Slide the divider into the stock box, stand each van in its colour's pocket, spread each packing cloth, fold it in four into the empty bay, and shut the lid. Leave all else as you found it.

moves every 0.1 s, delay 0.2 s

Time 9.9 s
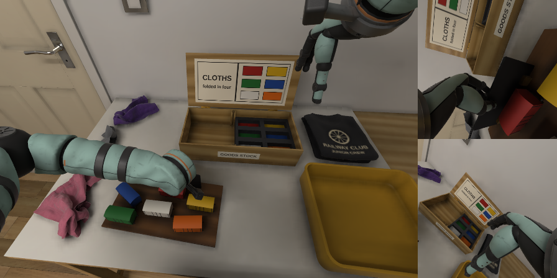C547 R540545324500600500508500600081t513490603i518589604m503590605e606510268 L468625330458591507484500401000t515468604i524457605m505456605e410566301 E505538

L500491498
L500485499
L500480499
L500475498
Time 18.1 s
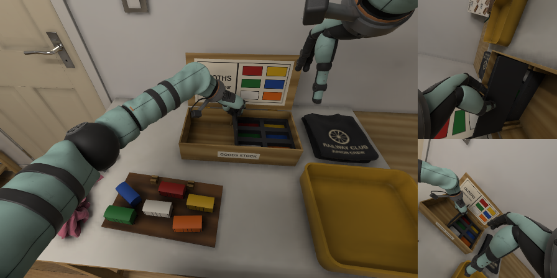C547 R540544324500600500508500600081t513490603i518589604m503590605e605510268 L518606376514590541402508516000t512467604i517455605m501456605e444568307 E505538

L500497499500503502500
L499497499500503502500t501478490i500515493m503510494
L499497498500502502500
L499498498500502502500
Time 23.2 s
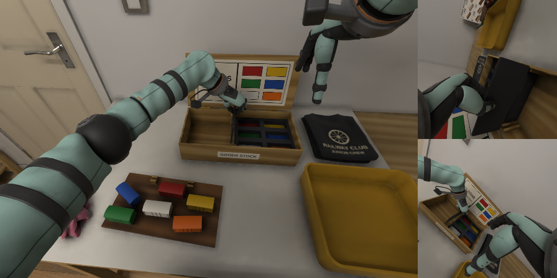C547 R540545324500600500508500600081t513490603i518589604m503590605e606510268 L518604376509592538403500524000t510467604i514455605m504456605e451564307 E505538

Lt503478490i502516493
hold
L499498498500499500500
Li499511494
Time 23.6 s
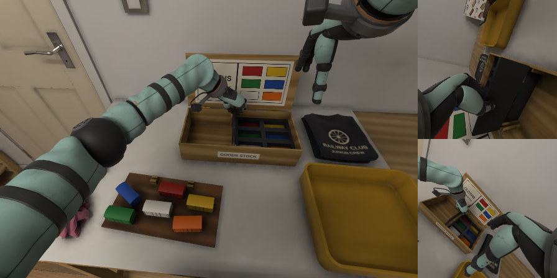C547 R540545324500600500508500600081t513490603i518589604m503590605e606510268 L518604376510592539402502520000t511467604i517456605m504455605e448566307 E505538

L499498498500500500500i498510495
hold
hold
Lt504477490m500510495
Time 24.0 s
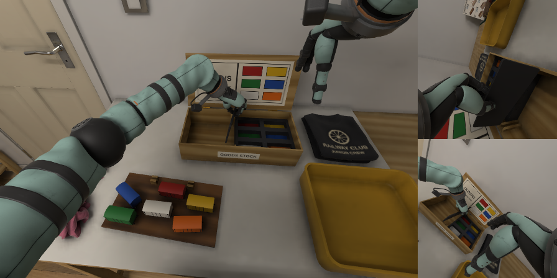C547 R540545324500600500508500600081t513490603i518589604m503590605e606510268 L518604376510592539402502520000t511467604i519456605m504455606e448566307 E505538

hold
hold
hold
hold
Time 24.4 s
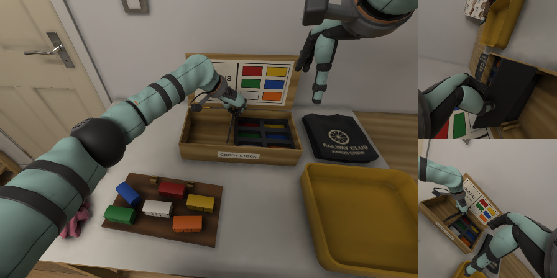C547 R540545324500600500508500600081t513490603i518589604m503590605e605510268 L518604376510592539402502520000t511467604i519456605m503455606e448566307 E505538

hold
Lt505477489m502509495
hold
hold
hold
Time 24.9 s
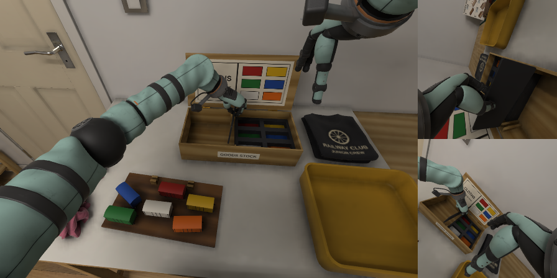C547 R540545324500600500508500600081t513490603i518589604m503590605e605510268 L518604376510592539402502520000t511467604i519456605m502455606e448566308 E505538

hold
Li497512494m500511494
hold
hold
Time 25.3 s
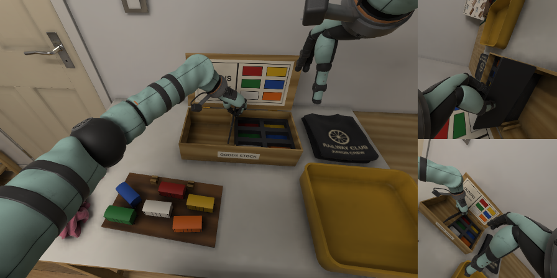C547 R540545324500600500508500600081t513490603i518589604m503590605e605510268 L518604376510592539402502520000t512467604i518455605m504455606e448566308 E505538

Li501516493m501508496
hold
hold
Lt502479490i503517492
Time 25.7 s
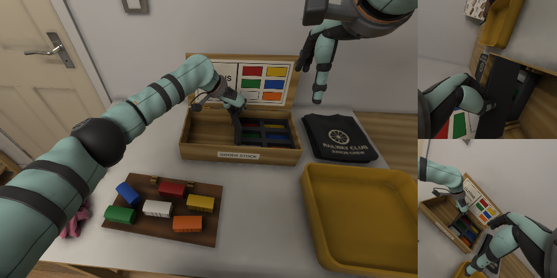C547 R540545324500600500508500600081t513490603i518589604m503590605e605510268 L518604376510592539402502520000t514466604i514454605m503457605e448566308 E505538

hold
hold
hold
hold
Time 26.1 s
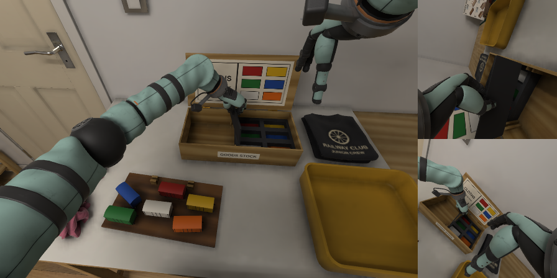C547 R540545324500600500508500600081t513490603i518589604m503590605e605510268 L518604376510592539402502520000t514466604i516454605m503457605e448566308 E505538

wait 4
Lt500479490
hold
hold
hold
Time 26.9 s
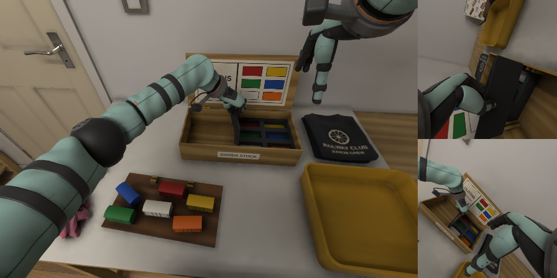C547 R540545324500600500508500600081t513490603i518589604m503590605e605510268 L518604376510592539402502520000t514467604i516454605m503457605e448566308 E505538

Lt500480491i501514494m501506497
Lt499483493i501512495m501505497
Lt499486494i500510496
Lt499487495i499507497
